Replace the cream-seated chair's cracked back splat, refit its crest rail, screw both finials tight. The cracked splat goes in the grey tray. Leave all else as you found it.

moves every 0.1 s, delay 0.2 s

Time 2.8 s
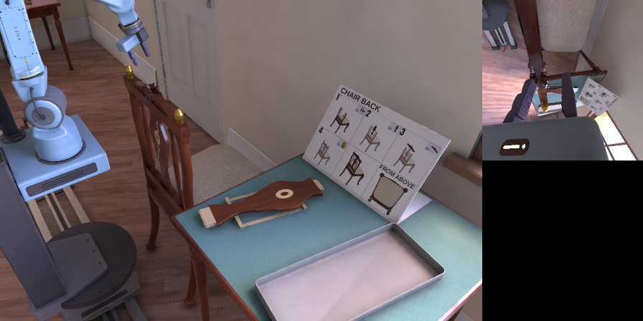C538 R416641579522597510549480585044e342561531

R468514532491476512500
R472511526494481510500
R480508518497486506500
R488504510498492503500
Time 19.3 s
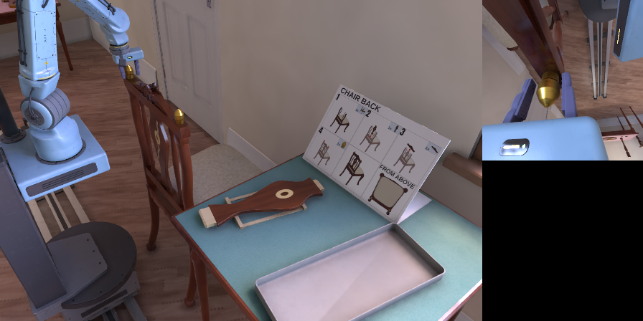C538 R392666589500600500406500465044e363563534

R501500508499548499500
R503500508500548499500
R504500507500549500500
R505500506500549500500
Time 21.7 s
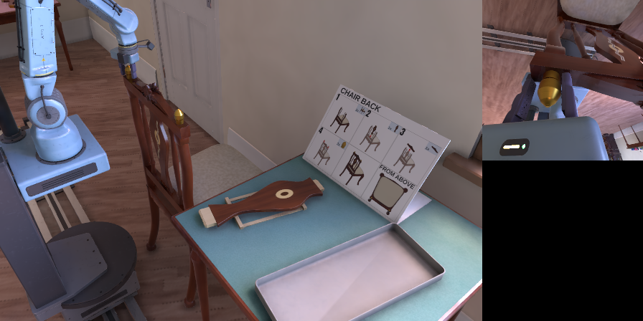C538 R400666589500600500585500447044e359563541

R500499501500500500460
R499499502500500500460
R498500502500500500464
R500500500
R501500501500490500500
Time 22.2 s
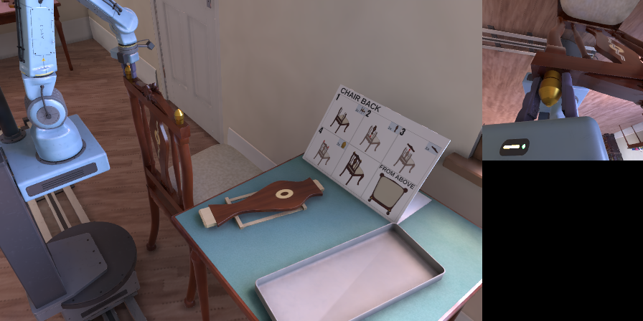C538 R399666589500600500585500447029e359563541

R502500503500476500500
R502500504500463500500
R501500505500454501500
R500500506500449501500
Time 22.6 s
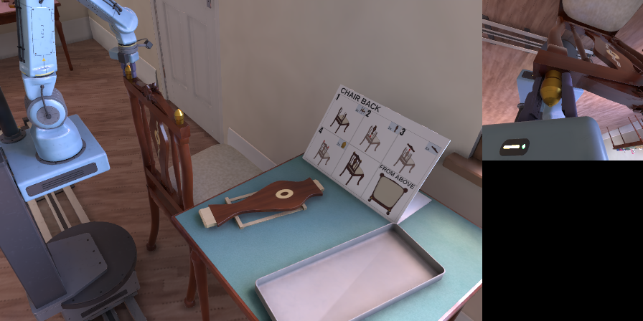C538 R399666590500600500595500469028e360563541

R499500506500447501500
R498500506500447501500
R497500505500447501500
R497500504500448501500e507501497
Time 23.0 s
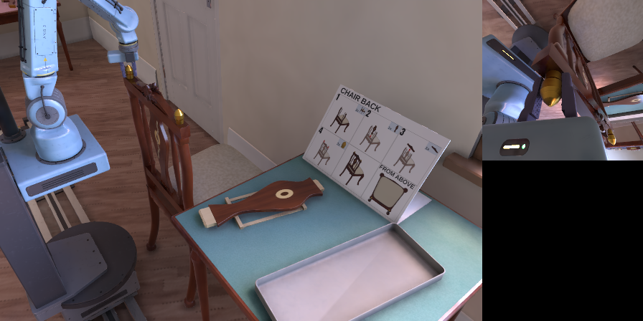C538 R399666593501600500590499545028e361564541

R496500503500447501500
R495500502500447501500
R495500501499447501500
R495500500499447501500
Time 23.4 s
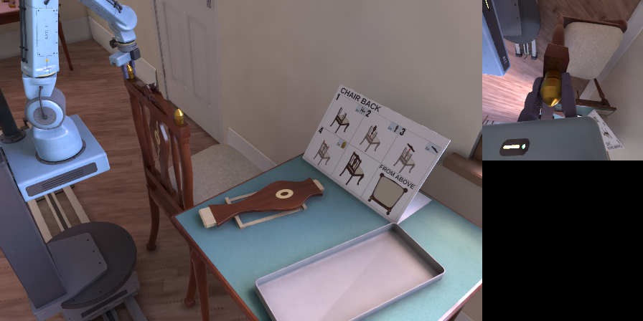C538 R397666594500600501540499591028e363564540

R496500499500448500500
R496500498500449500500
R497500497500450500500
R497500496500450500500
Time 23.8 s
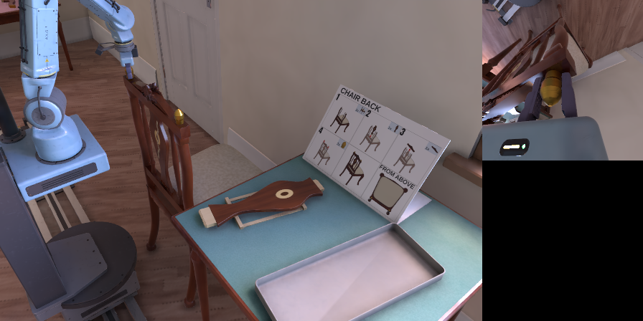C538 R394666594500600500454500589028e362564539

R498500496500451501500
R499500495500451501500e502500493
R500500495501451501500
R501500495501452501500
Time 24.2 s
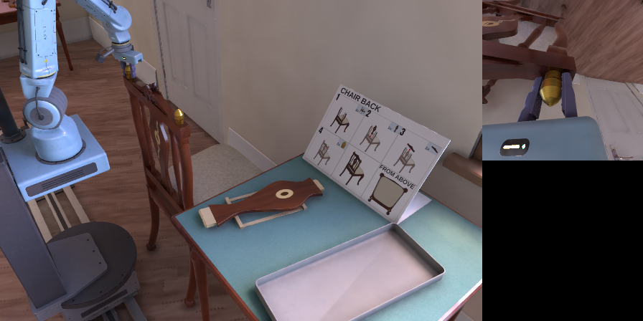C538 R393666592500600500409500542028e361563538

R502500495500452501500
R503500495500451501500
R504500496500451501500
R504500496500449501500e510501492
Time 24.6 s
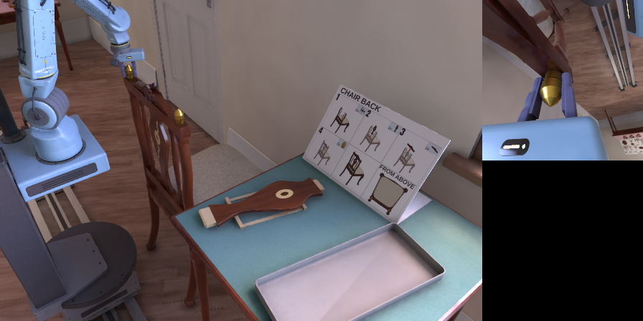C538 R393666590501600500408501462028e361563535

R505500497500449502500
R506500498500448502500
R506500499499445501500
R507500500499444501500
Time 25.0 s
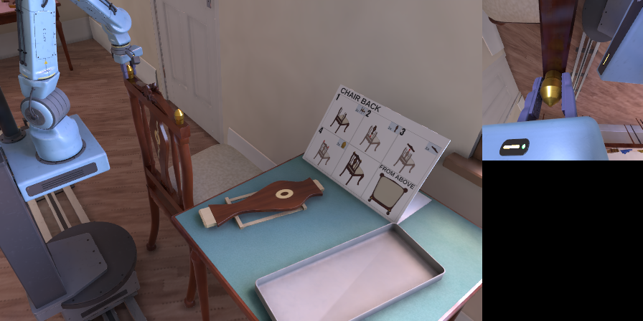C538 R395666588500600501460501408028e366564531

R507500501500442501500
R507500503500441501500
R505500504500448501500e538516483
R504500504500458501500e543521481
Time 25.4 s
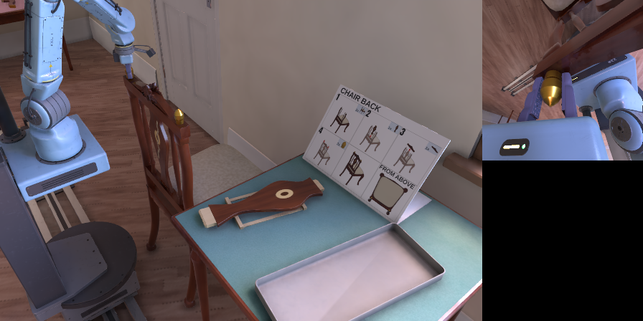C538 R397666588500600500533500406028e374566527

R502500503500473501500e536518485
R501500501500488500500
hold
hold
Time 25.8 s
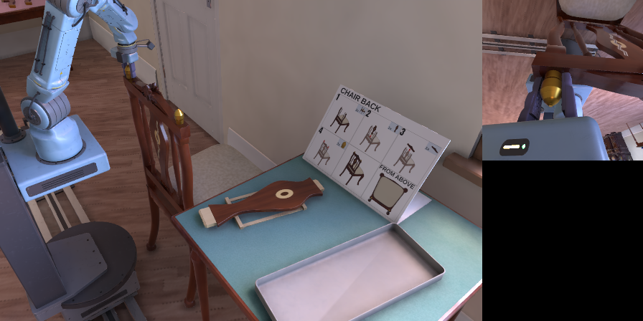C538 R399666589500600500584500445028e390573519

R502500499500500500516e505504496
R504500497500503500500e510506492
R502500496500515500500e504503494
R497500496500528500500e490495500
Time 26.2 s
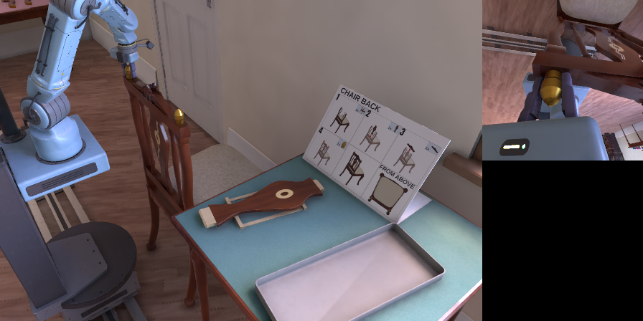C538 R399666589500600500584500446029e391574519

R494500496500541500500e476487506
R493500495500551500500
R492500496500554499500
R491500498500555499500
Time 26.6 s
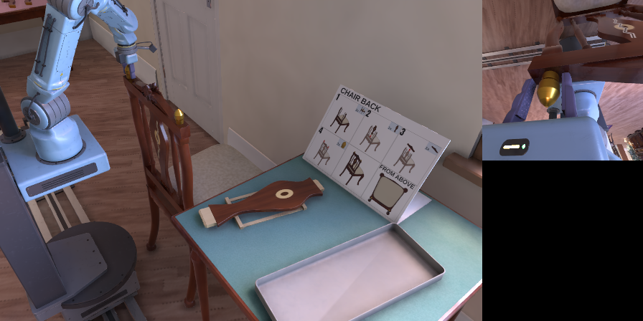C538 R399666587500600500548500412044e384570520

R490500501500554500500
R491500502500555500500
R492500504499555499500
R493500506499554499500
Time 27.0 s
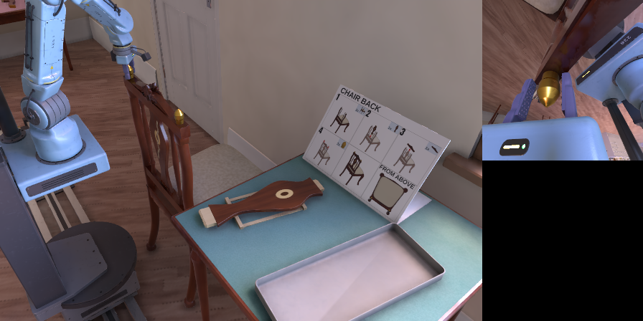C538 R395666586500600500478500403044e372566525

R495500507500552499500
R496500507500550499500
R497500508500549500500
R499500508500548500500
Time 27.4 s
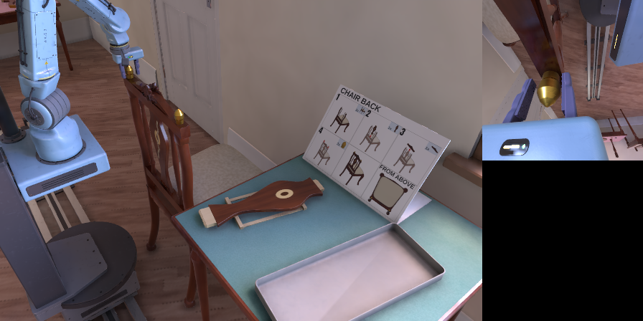C538 R392666589500600500409500459044e362563534

R501500508500548499500
R502500508500548499500
R504500507500548500500
R505500507499548500500
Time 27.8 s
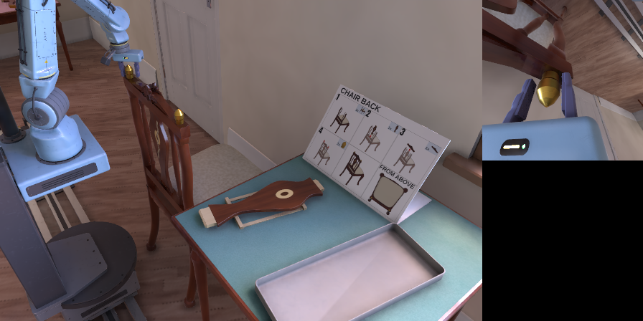C538 R392666593500600500405500530044e362563537

R506500506499549500500
R507500505500551500500
R508501503500552499500
R509501502500552499500e505501503
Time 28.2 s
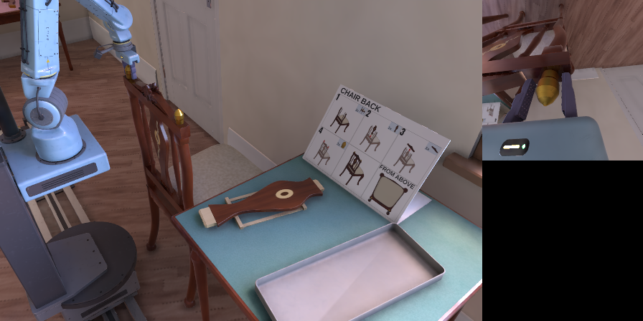C538 R394666595500600500450500587044e364564539

R509500500500551500500
R509500497500553500500
R508500496500555500500
R507500495500555500500
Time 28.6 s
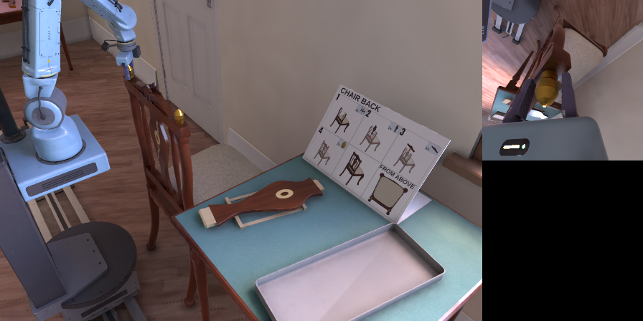C538 R397666596500600500517500599044e365564540

R506500493499555500500
R504500492499555499500
R503500492500554499500
R501500491500553499500
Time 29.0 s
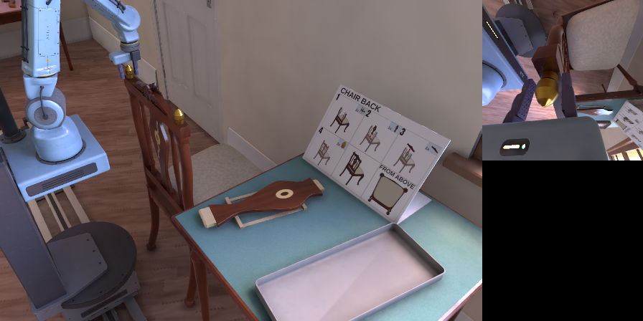C538 R401666593500600500590500544044e363564541

R499500491500553500500
R497500493500547500500
R496500495500538500500
R496500498500523500500
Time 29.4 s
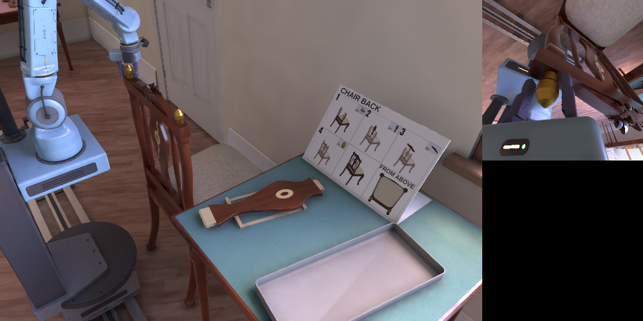C538 R401666590500600500597500476044e361563541

R498500499500509500500
R500500500
hold
R500500500500500499460
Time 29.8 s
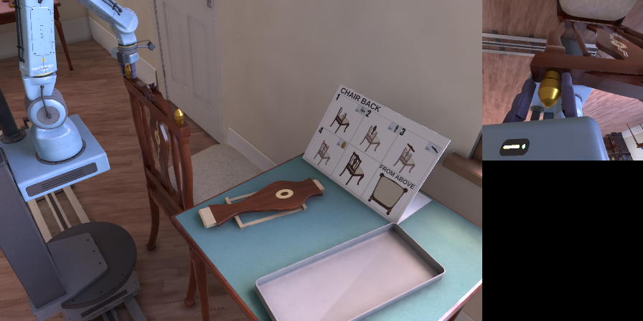C538 R400666589500600500581500441044e359563541

R499500501500500499460
R498499501500500500460
R499499501500500500464
hold
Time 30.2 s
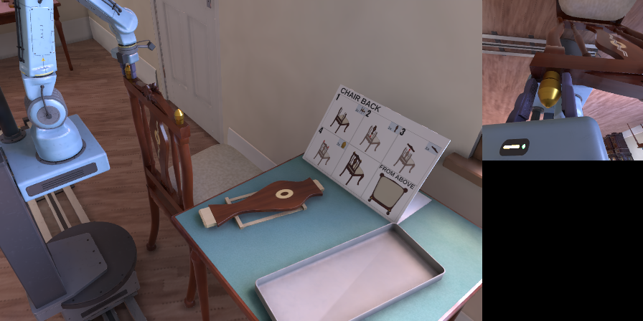C538 R399666589500600500581500441030e358563541

R501499501500490500500
R502499503500476500500
R502499504500463500500
R502499506500453501500
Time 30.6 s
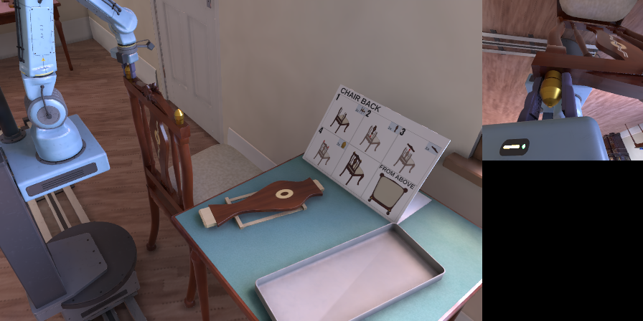C538 R399666589500600500587500450028e359563541

R501499506500449501500
R499499506500448501500
R498499506500447501500
R497499506500447501500
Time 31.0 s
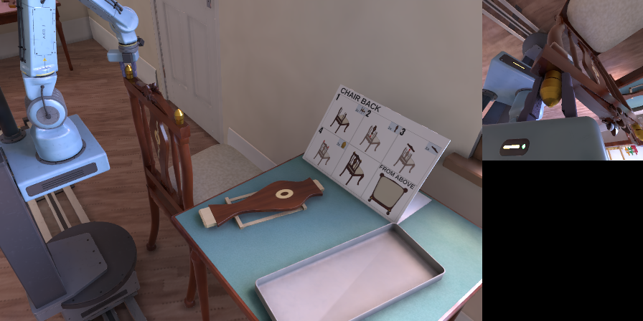C538 R400666591501600500600499509028e360563541

R496499505500448501500e506501497
R495499504500448501500
R495499503499448501500
R494499501499447501500
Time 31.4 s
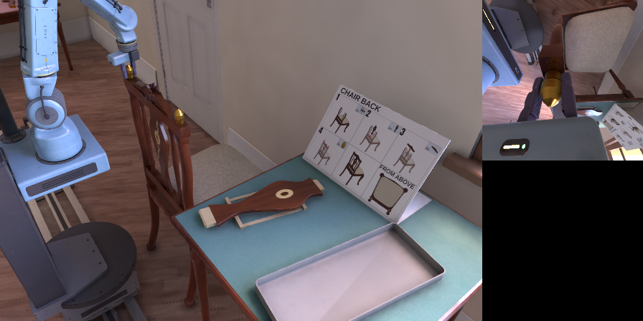C538 R398666594501600501555499583028e362564541

R494499500499448501500
R494499499499449501500
R495499498499449501500
R495499497499450500500
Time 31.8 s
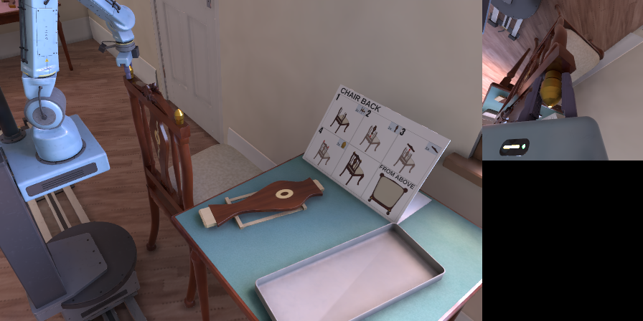C538 R395666595500600501479499598028e362564540

R496499496500450500500
R497499495500451500500e499499494
R498499495500451500500
R499499495500451500500
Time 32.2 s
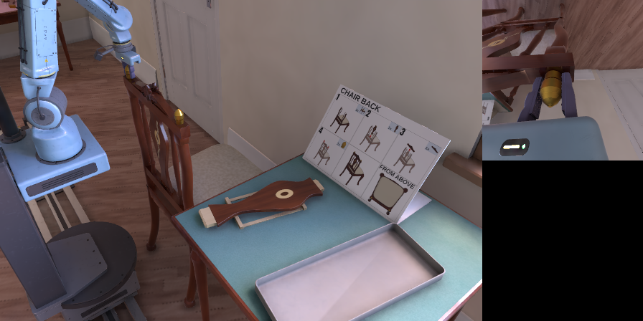C538 R393666593500600500423500564028e361563538

R500499494500451501500
R501499494500452501500
R502499495500452501500
R503499495500452501500
